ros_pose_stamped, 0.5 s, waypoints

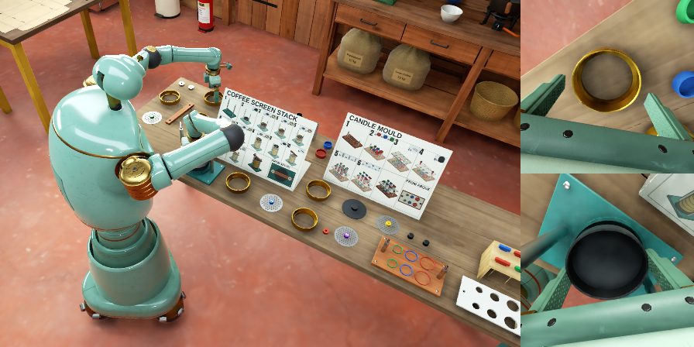R 374 28 46, 0 0 -100, 98 -22 0, 98. L 626 419 49, 0 1 -100, -20 -98 -1, 110. Base. Camera -44 -1111 1290, 37 57 -74, 87 -48 7
right_pose: {position: {x: 0.3737, y: 0.0276, z: 0.0459}, orientation: {x: 0.780, y: 0.626, z: -0.001, w: 0.001}}
right_gripper: {position: 0.0985}
left_pose: {position: {x: 0.6260, y: 0.4188, z: 0.0492}, orientation: {x: -0.995, y: 0.101, z: -0.002, w: 0.004}}
left_gripper: {position: 0.1100}
base: {forward: 0.0000, left: 0.0000, turn_left: 0.000}

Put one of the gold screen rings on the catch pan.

right_pose: {position: {x: 0.3742, y: 0.0272, z: 0.0263}, orientation: {x: 0.780, y: 0.626, z: 0.000, w: 0.001}}
right_gripper: {position: 0.0884}
left_pose: {position: {x: 0.6285, y: 0.4192, z: 0.0178}, orientation: {x: -0.995, y: 0.101, z: -0.003, w: 0.004}}
base: {forward: 0.0001, left: 0.0002, turn_left: -0.001}
